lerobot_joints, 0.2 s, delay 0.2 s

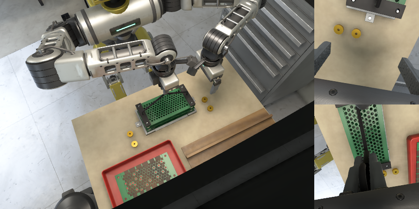R joints 121 9 -99 94 120 -85 -9, 369 31 202, 0 0 -100, 100 0 0, 10. L joints 104 55 -91 120 102 -95 -25, 370 201 143, 0 0 -100, -100 0 0, 110. Torso joints 349. Base. Camera 705 -120 850, -41 14 -90, 43 90 -5
{"right_j1.pos": 120.7, "right_j2.pos": 9.3, "right_j3.pos": -99.2, "right_j4.pos": 93.9, "right_j5.pos": 120.3, "right_j6.pos": -84.7, "right_j7.pos": -9.1, "right_grip.pos": 9, "left_j1.pos": 103.6, "left_j2.pos": 54.6, "left_j3.pos": -90.7, "left_j4.pos": 119.5, "left_j5.pos": 102.0, "left_j6.pos": -95.2, "left_j7.pos": -24.7, "left_grip.pos": 100, "t1.pos": 348.7, "forward.pos": 0.0, "left.pos": 0.0, "turn_left.pos": 0.0}

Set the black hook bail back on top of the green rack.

{"right_j1.pos": 120.3, "right_j2.pos": 9.3, "right_j3.pos": -99.5, "right_j4.pos": 94.3, "right_j5.pos": 119.9, "right_j6.pos": -84.2, "right_j7.pos": -8.9, "right_grip.pos": 0, "left_j1.pos": 102.1, "left_j2.pos": 54.1, "left_j3.pos": -91.5, "left_j4.pos": 117.9, "left_j5.pos": 100.2, "left_j6.pos": -94.2, "left_j7.pos": -26.1, "left_grip.pos": 64, "t1.pos": 348.8, "forward.pos": -0.1, "left.pos": 0.0, "turn_left.pos": 0.0}
